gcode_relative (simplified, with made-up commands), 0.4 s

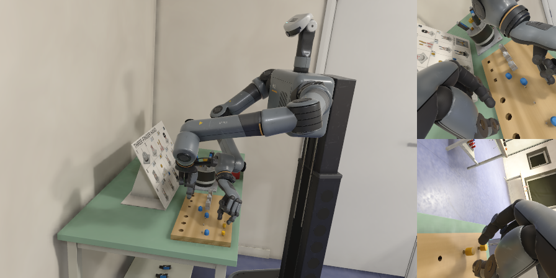R 389 267 60, 40 35 -85, -49 86 13, 11, tips 17 27 123, 25 66 125, 6 44 75, -13 41 67. L 525 279 170, -1 1 -100, 17 98 0, 6, tips 17 -30 124, 25 -62 125, 6 -44 75, -13 -40 67. Base. Camera 692 1313 679, -20 -94 -29, -98 18 8

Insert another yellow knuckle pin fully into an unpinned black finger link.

T1 G91 G1 X0.5 Y0.2 Z-15.6 A0.4 B0.6 C0.0 S11.3
T2 G91 G1 X0.0 Y0.0 Z0.0 A0.0 B0.0 C0.0 S5.9
